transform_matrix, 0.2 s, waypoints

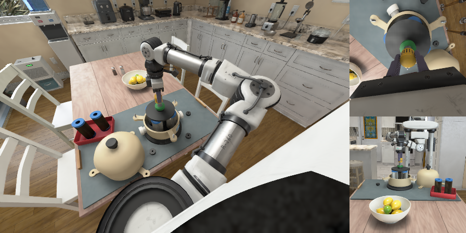R 684 -172 272, 0 0 -100, -97 25 -1, 37. Base. Head -27 49. Camera 239 -35 653, 58 -30 -75, -45 -89 0
matrix: -0.246 -0.969 0.004 0.684 -0.969 0.246 -0.004 -0.172 0.002 -0.005 -1.000 0.272; gripper: 0.037
base: 0.000 0.000 0.000
head: -0.471 0.855

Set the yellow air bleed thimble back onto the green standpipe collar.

matrix: -0.246 -0.969 0.004 0.685 -0.969 0.246 -0.004 -0.172 0.002 -0.005 -1.000 0.261; gripper: 0.031
head: -0.469 0.855
